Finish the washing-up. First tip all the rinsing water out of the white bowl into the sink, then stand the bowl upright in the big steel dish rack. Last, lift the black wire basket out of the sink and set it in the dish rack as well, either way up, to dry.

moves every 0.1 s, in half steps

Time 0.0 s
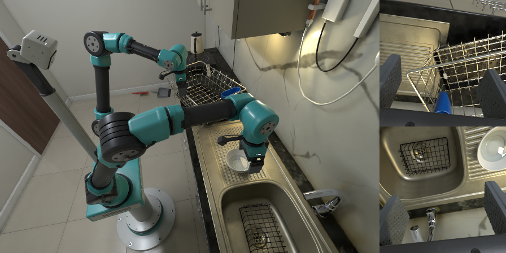C545 R542642342500600500488500599094 L476641461500600499489501599094

L500500500500500500497
R503494488500502500500 L511504488498496500500
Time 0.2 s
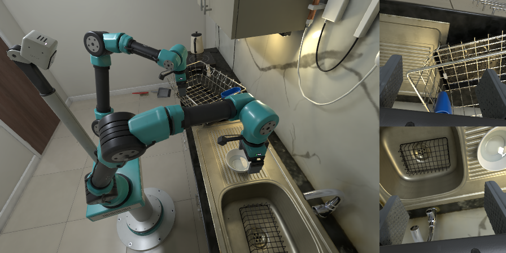C545 R542641342500600500488500599094 L476641461500600499488501599091

R507486473500504500500 L526508471497490497494
R512478453500508500500 L545516452493484494500
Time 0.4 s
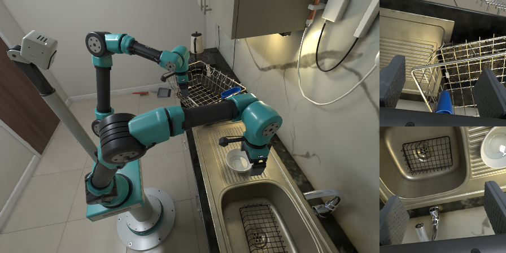C545 R543640338500600501491499600094 L480642457502600497484503599085

R516468436500512500500 L561522437491478494494
R519464426500512500500 L570528427489474493500
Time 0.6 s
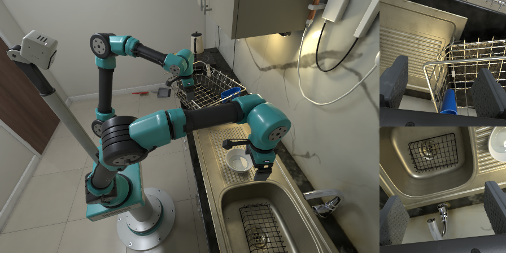C545 R545636330500600501495499600094 L488645450504600494475507597079

R518462428500512500500 L571530423489472493494
R515468440500512500500 L571536423489474493500
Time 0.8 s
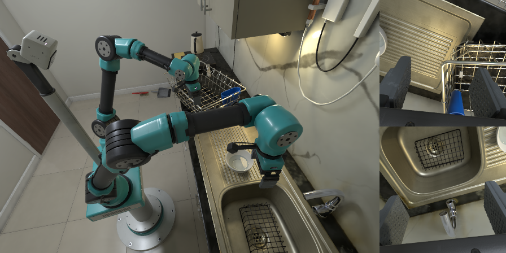C545 R547632323500600501500499600094 L496649441507599491465511593073

R511478455500508500500 L570542427489476493494
R507488473 L567548430489476493500
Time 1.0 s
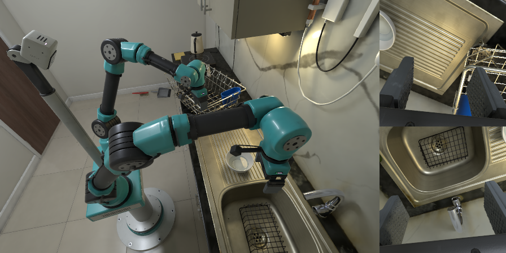C545 R548630318500600501502499600094 L503654434511599488457516589067

R503494488 L567554430489476493495
L564558434489478493500
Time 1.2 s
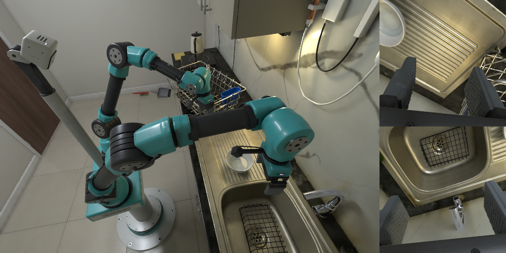C545 R548629318500600501502499600094 L511660426514598485449520584062

R500500500500502500500 L562562435489480495494
L559566439489482495500
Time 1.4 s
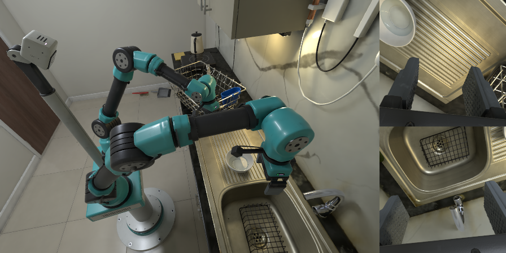C545 R548629318500600501503499600094 L518667419516597483444524579056

L558570441491482496497
L554576443491484496500
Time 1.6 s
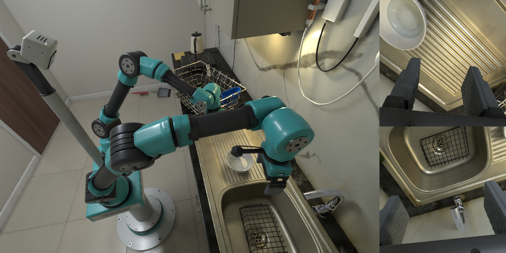C545 R548629318500600501503499600094 L524675413519596481439527574053

L548582448491486496500
L542586457493488496500
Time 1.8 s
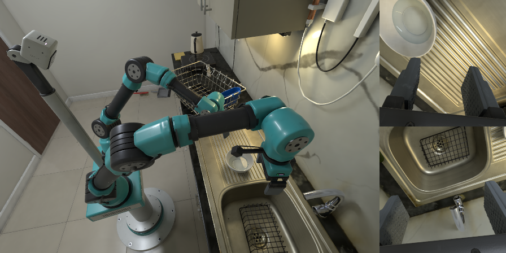C545 R548629318500600501503499600094 L529684408521595479435530570053

L536588466495490497500
L525578475496492499500
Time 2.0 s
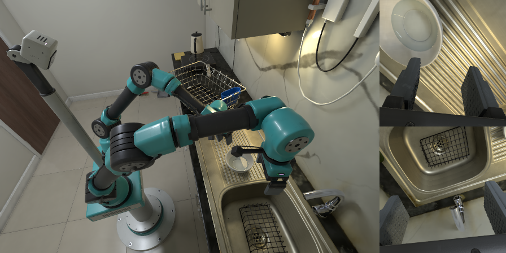C545 R548629318500600501503499600094 L533693404522595478433531567053

L517560484
L510536492499498498500
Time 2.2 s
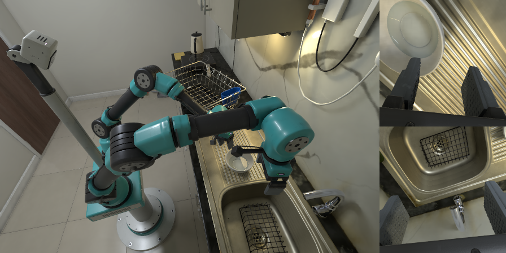C545 R548629318500600501503499600094 L534699403522595478432532566053

L503516497
L500502500
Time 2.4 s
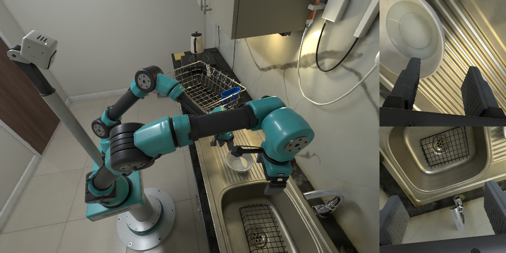C545 R548629318500600501503499600094 L534700403523595478432532566053

hold
L500500500500500500497
L503512497
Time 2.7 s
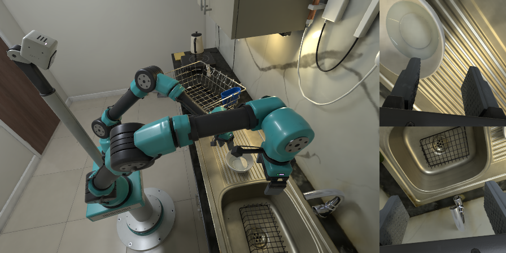C545 R548629318500600501503499600094 L534700403524595478432532566052

L506532491500500500493
L510550486
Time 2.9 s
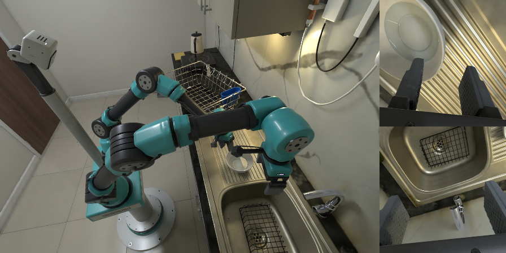C545 R548629318500600501503499600094 L535703402523595478432532566045

L513556483500500500494
L512552486
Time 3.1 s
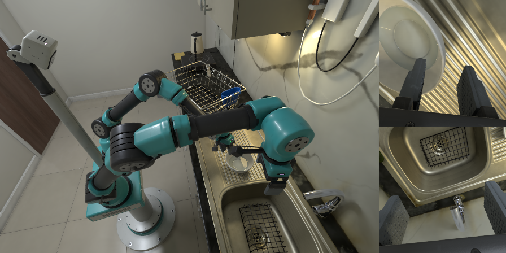C545 R548629318500600501503499600094 L536710400523595478432532566039

L509540490
L506526493
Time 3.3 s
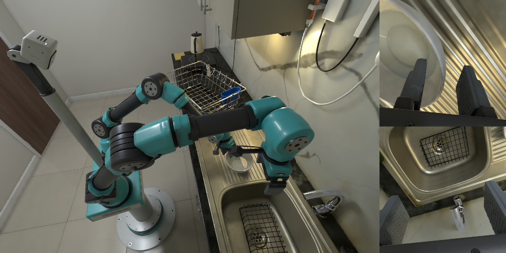C545 R548629318500600501503499600094 L538714399523595478432532566039

L503512497
hold
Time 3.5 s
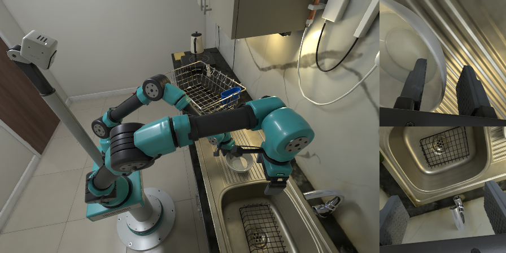C545 R548629318500600501503499600094 L538716398523595478432532566039

L500500500500500500461
hold
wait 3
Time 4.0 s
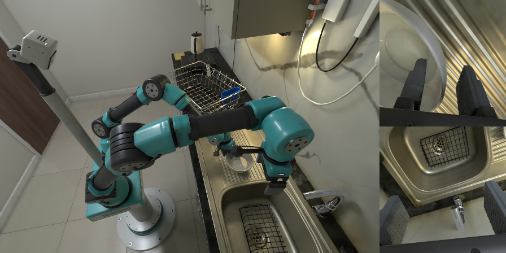C545 R548629318500600501503499600094 L538716398523595478432532566039

hold
hold
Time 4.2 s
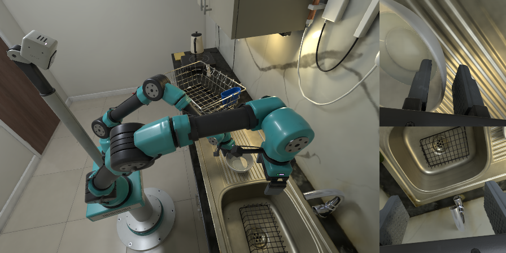C545 R548629318500600501503499600094 L538716398523595478432532566024

hold
hold
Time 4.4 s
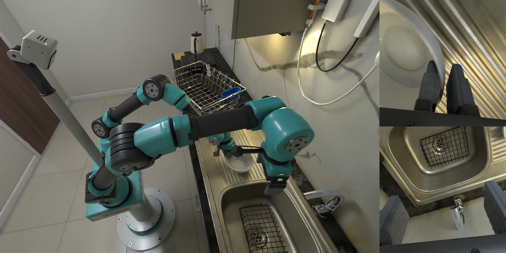C545 R548629318500600501503499600094 L538716398523595478432532566013

L500498500
hold
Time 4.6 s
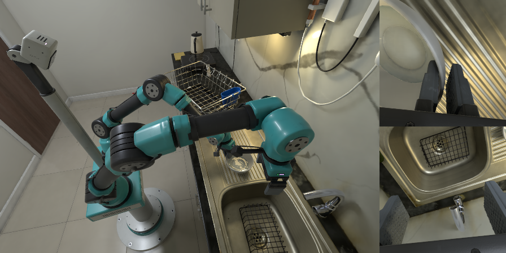C545 R548629318500600501503499600094 L538716398523595478432532566013

hold
hold
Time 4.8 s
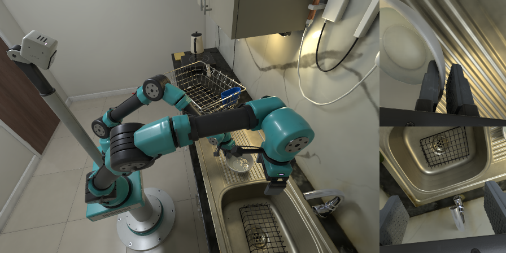C545 R548629318500600501503499600094 L538716398523595478432532566013

hold
hold
